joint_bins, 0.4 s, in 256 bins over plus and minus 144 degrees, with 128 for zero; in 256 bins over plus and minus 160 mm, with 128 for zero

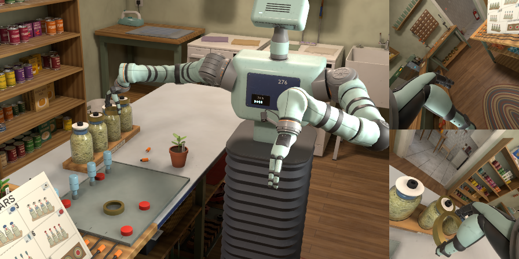R joints -51 48 60 120 87 -132 136, 53 -664 226, 1 1 -100, -43 -90 -1, 67, tips 12 0 105, 18 81 106, 3 80 106. L joints 71 39 -41 98 85 -118 96, 554 109 323, 0 0 -100, -100 0 0, 81, tips 13 10 103, 18 -89 104, 3 -90 105. Torso joints 312. Base. Camera 1640 263 901, -87 -31 -39, -34 94 2

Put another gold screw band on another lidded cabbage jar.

128 129 134 109 127 126 130 167 128 128 128 128 128 128 128 128 128 128 128 128 128 128 128 128 255 128 128 128 128 128 128 128 128 128 127 128 128 128
